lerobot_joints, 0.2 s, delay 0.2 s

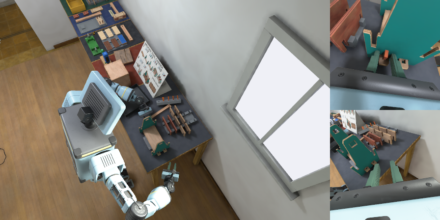R joints -3 106 -21 114 25 26 -131, 421 -372 192, 57 67 -47, 77 -64 1, 27. L joints 68 40 -82 90 -64 39 -72, 453 63 52, 0 -82 -57, -100 0 -1, 30. Torso joints 486. Base. Camera 165 -735 1791, 23 43 -87, 88 -48 0
{"right_j1.pos": -3.3, "right_j2.pos": 105.9, "right_j3.pos": -21.0, "right_j4.pos": 113.6, "right_j5.pos": 24.8, "right_j6.pos": 25.7, "right_j7.pos": -131.3, "right_grip.pos": 24, "left_j1.pos": 68.0, "left_j2.pos": 40.4, "left_j3.pos": -81.8, "left_j4.pos": 89.9, "left_j5.pos": -64.1, "left_j6.pos": 39.3, "left_j7.pos": -71.8, "left_grip.pos": 27, "t1.pos": 486.2, "forward.pos": 0.0, "left.pos": 0.0, "turn_left.pos": 0.0}

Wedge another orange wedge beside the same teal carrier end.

{"right_j1.pos": -3.2, "right_j2.pos": 105.9, "right_j3.pos": -21.0, "right_j4.pos": 113.7, "right_j5.pos": 24.8, "right_j6.pos": 25.6, "right_j7.pos": -131.3, "right_grip.pos": 24, "left_j1.pos": 68.1, "left_j2.pos": 42.9, "left_j3.pos": -80.3, "left_j4.pos": 92.0, "left_j5.pos": -62.5, "left_j6.pos": 40.3, "left_j7.pos": -72.0, "left_grip.pos": 27, "t1.pos": 486.2, "forward.pos": 0.0, "left.pos": 0.0, "turn_left.pos": 0.0}
